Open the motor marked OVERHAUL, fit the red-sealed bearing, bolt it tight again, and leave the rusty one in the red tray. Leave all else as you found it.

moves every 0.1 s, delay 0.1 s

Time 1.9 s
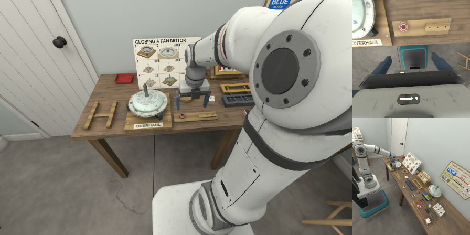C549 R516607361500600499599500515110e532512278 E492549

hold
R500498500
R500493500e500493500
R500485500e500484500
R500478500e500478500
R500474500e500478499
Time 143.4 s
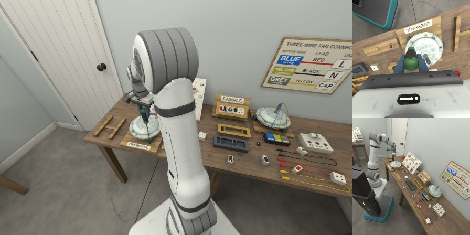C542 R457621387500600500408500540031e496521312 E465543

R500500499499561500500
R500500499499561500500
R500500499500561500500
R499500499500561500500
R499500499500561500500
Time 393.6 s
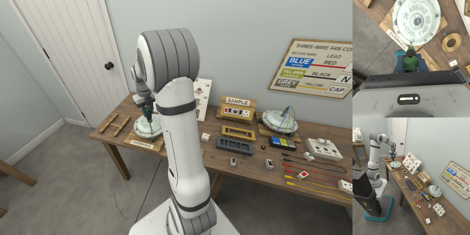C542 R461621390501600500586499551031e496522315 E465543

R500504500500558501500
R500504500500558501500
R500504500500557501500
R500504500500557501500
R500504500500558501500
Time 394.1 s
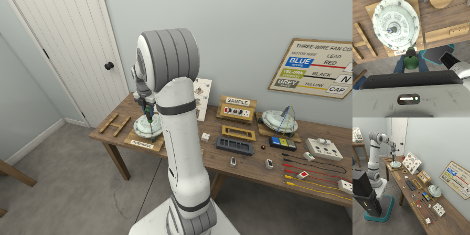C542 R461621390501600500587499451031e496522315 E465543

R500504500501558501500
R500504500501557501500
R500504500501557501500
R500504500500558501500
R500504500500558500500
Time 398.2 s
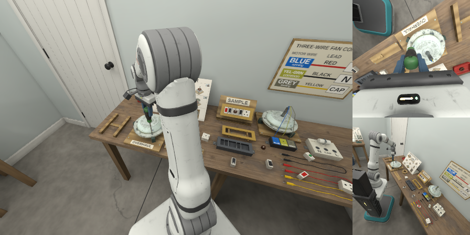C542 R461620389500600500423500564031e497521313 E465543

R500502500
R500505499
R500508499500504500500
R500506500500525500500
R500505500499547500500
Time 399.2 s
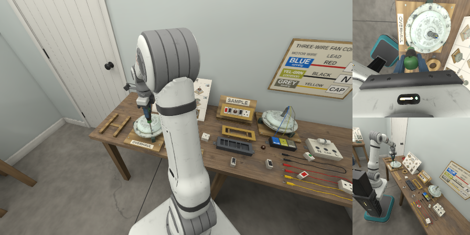C542 R461621390500600500525500597031e496522314 E465543

R500504500499562501500
R500504500499561501500
R500504501499561501500
R500504500499562501500
R500504500500562501500
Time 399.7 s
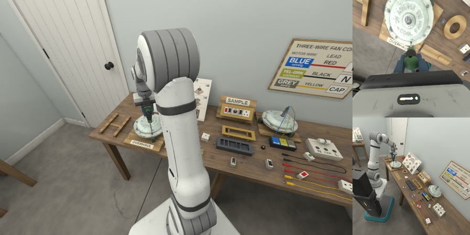C542 R461621390501600500598499519031e496522314 E465543

R501504500500562501500
R501504500500562501500
R500504500500562501500
R500504500500561501500
R500504500500561501500
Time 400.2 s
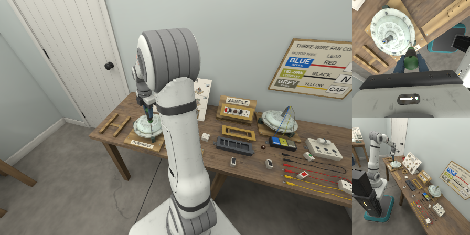C542 R461621390500600500568500427031e497522314 E465543

R500504500500562501500
R500504499500562500500
R500504499500562500500
R500504500500562500500
R500504500500558500500
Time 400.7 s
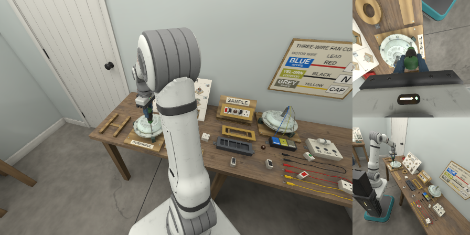C542 R461621389500600500454500411031e497521314 E465543

R500504500500537500500
hold
hold
hold
R500498500
R500494500500496500500
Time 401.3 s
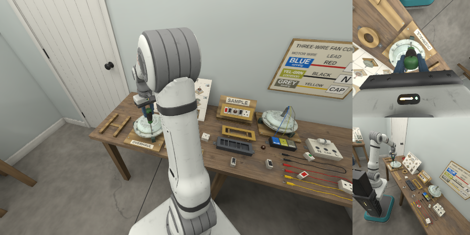C542 R461621389500600500421499439031e497521314 E465543

R501493500501475500500
R501496501501453500500
R501499501500442499500
R500500502500440499500
R500500501500439500500
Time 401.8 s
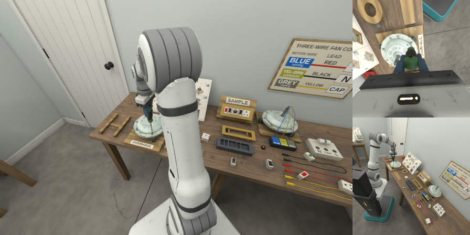C542 R462620389500600500476500403031e497521313 E465543

R500500501500439500500
R500500501500439500500
R499500501500439500500
R499500500500439500500
R499500500500439500500
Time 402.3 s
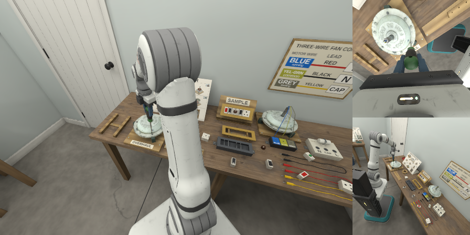C542 R461620390500600500577500436031e497521314 E465543

R499500500501439500500
R499500500501438500500
R499499499500438499500
R499499499500439499500
R499500499500439500500
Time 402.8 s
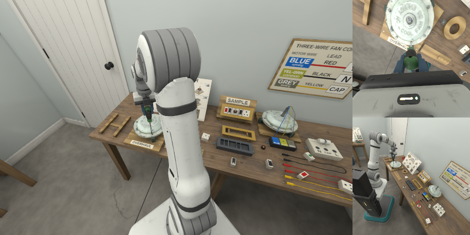C542 R461620390500600500595500532031e497521314 E465543

R500500499500439500500
R500500499501439500500
R500500499501439500500
R500500499501439500500
R500499499500439499500
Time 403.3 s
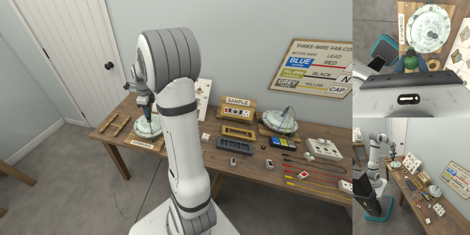C542 R461620389500600500501500600031e497521313 E465543

R501499499500439499500
R501500499500443500500
R501505499500464500500
R500508500501490500500
R499506500500522500500
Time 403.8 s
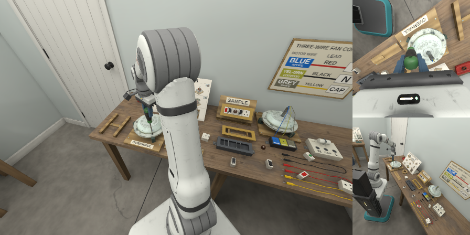C542 R461621389500600500424500565031e497521314 E465543

R499507501500547501500
R499507502500560501500
R499507502500562501500
R499507502500562500500
R500507502500563500500
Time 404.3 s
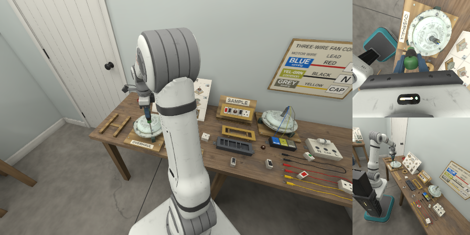C542 R460621390500600500502500600031e496522314 E465543

R501507502500563501500
R501507502500562501500
R501507501500562500500
R500507501500563500500
R501507501500563500500
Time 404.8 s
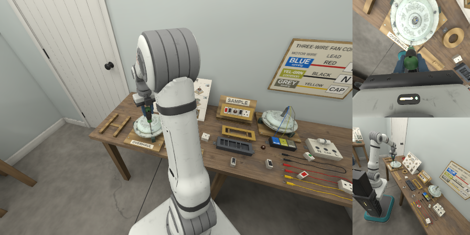C542 R461621390500600500591500541031e497522314 E465543

R501507501500562500500
R501507500500562500500
R501507500500562500500
R501507500499563500500
R501507500499563500500
